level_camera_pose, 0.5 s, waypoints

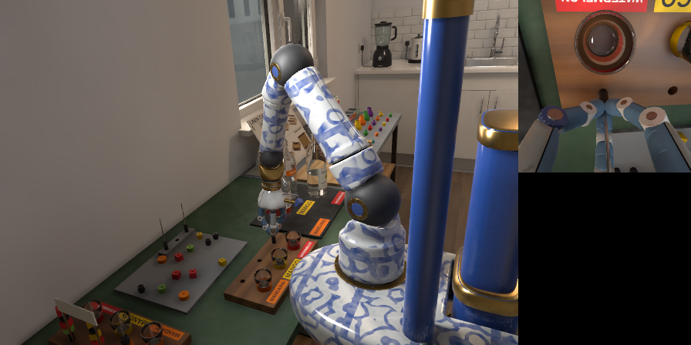R -17 640 1024, -6 100 -4, -85 -7 -52, 1, tips 0 -8 146, 8 4 146, -7 4 146. Base. Camera 707, -4 39 92, 100 9 0
R496660506494600496415493448001t500500500i500500500m500500500 B500500500

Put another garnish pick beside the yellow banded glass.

R496660506494600496415493448020t500489500i510506500m490506500
